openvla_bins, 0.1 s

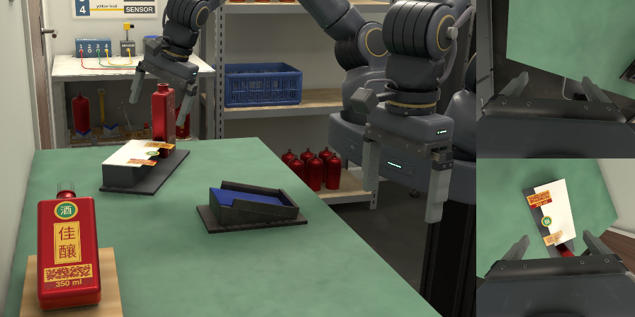R -176 -108 1294, -33 87 35, -87 -43 24, 110. L 220 52 807, -2 95 32, -49 -29 82, 110. Base. Camera 1291, 2 -95 -32

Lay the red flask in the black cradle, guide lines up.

133 125 130 124 136 140 255 128 128 127 128 128 128 255 128 128 128
